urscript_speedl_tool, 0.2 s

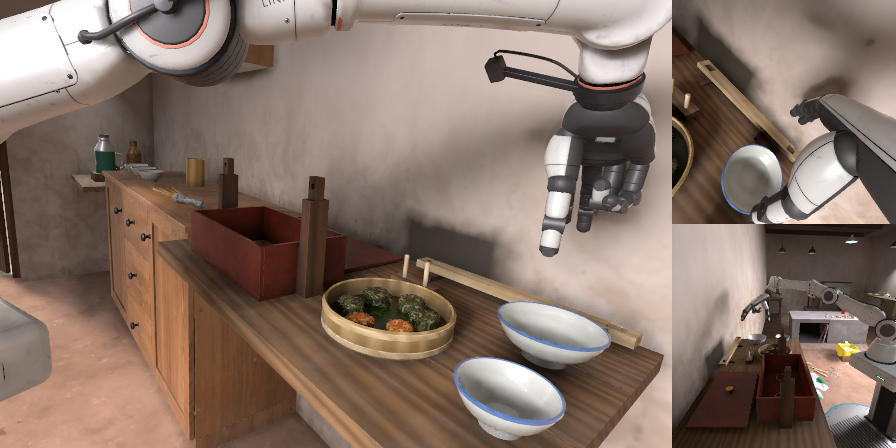R 329 110 531, 0 100 0, 61 0 80, 136, tips 26 -6 177, 33 177 162, 5 181 171, -13 47 95, -25 42 113. Base. Camera 307, 2 22 98, 100 -8 0

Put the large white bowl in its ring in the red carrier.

speedl(in_tool([0.001, -0.001, 0.072, 0.00, 0.00, 0.00]), a=5)
rq_move(0)
set_thumb([0.000, 0.000, 0.000])
set_index([0.000, 0.000, 0.000])
set_middle([0.000, 0.000, 0.000])
set_ring([0.000, 0.000, 0.000])
set_little([-0.002, -0.001, -0.010])
set_base([0.000, 0.000, 0.00])
